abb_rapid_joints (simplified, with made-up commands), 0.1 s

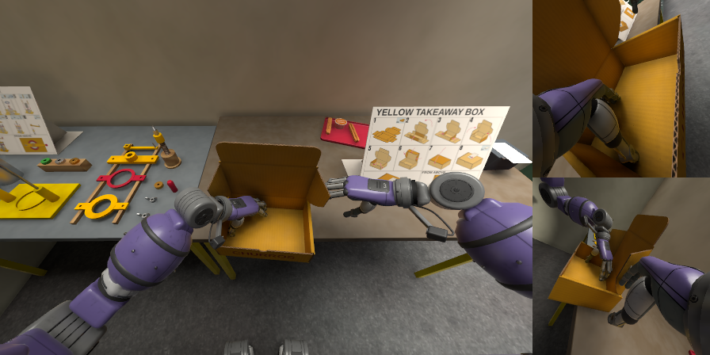R joints 21 58 -6 117 100 -54 -53, 403 -190 907, 16 34 -93, 37 85 38, 61, tips 15 8 124, 20 84 125, 4 85 125, -12 85 122. L joints 37 29 -35 115 39 -67 -13, 413 50 795, 4 -2 -100, -57 82 -4, 96, tips 14 13 121, 21 -106 124, 6 -107 125, -11 -106 122. Torso joints 440. Base. Head -1 50. Camera 158 -1 1319, 65 -1 -76, -1 -100 0
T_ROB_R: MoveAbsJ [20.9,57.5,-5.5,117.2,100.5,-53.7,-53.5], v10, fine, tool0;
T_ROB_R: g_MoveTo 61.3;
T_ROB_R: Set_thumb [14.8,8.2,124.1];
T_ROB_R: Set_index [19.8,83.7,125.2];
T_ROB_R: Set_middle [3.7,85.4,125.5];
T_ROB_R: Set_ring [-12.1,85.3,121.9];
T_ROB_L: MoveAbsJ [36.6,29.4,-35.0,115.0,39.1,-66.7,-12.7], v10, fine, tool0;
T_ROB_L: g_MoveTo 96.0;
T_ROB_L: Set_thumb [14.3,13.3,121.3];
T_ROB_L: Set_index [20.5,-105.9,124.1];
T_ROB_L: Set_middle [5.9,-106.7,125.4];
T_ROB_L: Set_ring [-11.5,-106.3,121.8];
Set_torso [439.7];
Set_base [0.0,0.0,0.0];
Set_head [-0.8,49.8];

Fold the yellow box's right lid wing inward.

T_ROB_R: MoveAbsJ [28.4,55.0,-11.7,115.7,102.0,-60.4,-57.2], v300, fine, tool0;
T_ROB_R: g_MoveTo 62.5;
T_ROB_R: Set_thumb [14.9,8.5,124.1];
T_ROB_R: Set_index [21.3,86.2,125.6];
T_ROB_R: Set_middle [3.7,85.8,125.6];
T_ROB_R: Set_ring [-12.1,84.7,121.8];
T_ROB_L: MoveAbsJ [35.6,29.3,-34.9,113.3,38.8,-64.8,-13.2], v80, fine, tool0;
T_ROB_L: g_MoveTo 89.5;
T_ROB_L: Set_thumb [19.1,8.1,122.4];
T_ROB_L: Set_index [20.5,-105.8,124.2];
T_ROB_L: Set_middle [2.8,-102.7,126.4];
T_ROB_L: Set_ring [-12.9,-106.5,121.5];
Set_base [-0.1,0.1,0.0];
